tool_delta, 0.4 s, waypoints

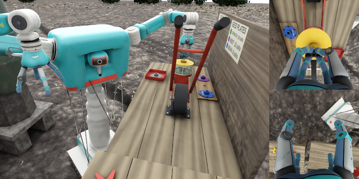R -333 285 563, 0 100 -1, 78 0 63, 126, tips 0 -73 123, 72 0 123, 0 72 123, -72 0 123. L 315 321 1052, -1 100 0, -86 -1 -51, 13, tips 0 11 122, 12 0 122, 0 -15 123, -13 0 122. Base. Camera 1302, 1 47 88, 100 -1 0

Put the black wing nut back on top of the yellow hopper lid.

R500500500 L499498507500500500487t500491495i486498493m498518490r516498491 B500500500
